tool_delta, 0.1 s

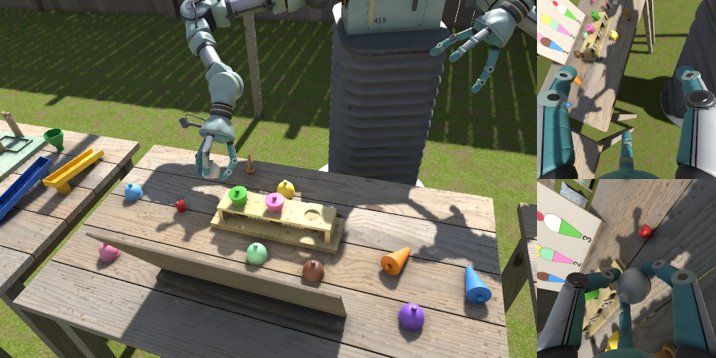R -205 650 775, -22 63 -75, 16 78 61, 39, tips 0 -18 144, 29 14 146, -29 14 146. L 427 464 908, -71 68 -19, -31 -5 95, 142, tips 0 82 147, 71 -41 147, -71 -41 147. Base. Camera 732, -5 66 75, 100 8 0

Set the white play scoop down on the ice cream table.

R531544507499501500485t500503499i488496496m512496496 L500500500500500500500 B500500500
